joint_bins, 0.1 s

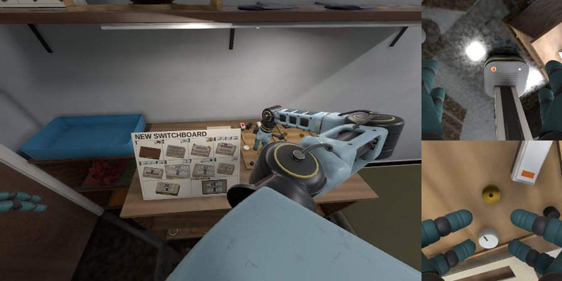R joints 92 124 -115 97 -92 64 48, 184 -626 53, 5 1 -100, -25 97 0, 34, tips 19 -25 109, 19 25 109, -19 25 109, -19 -25 110. L joints 117 30 -115 84 -65 83 -42, 523 142 271, 0 0 -100, 0 -100 0, 112, tips 19 66 131, 19 -66 131, -19 -66 131, -19 66 131. Torso joints 705. Base. Head -54 46. Camera 99 -67 627, 40 -57 -72, -81 -58 0

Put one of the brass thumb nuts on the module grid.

129 125 121 124 128 122 127 76 128 128 128 128 128 128 128 128 128 128 128 128 128 128 128 128 128 128 128 255 128 128 128 128 128 128 128 128 128 128 128 128 128 128 128 128 128 128
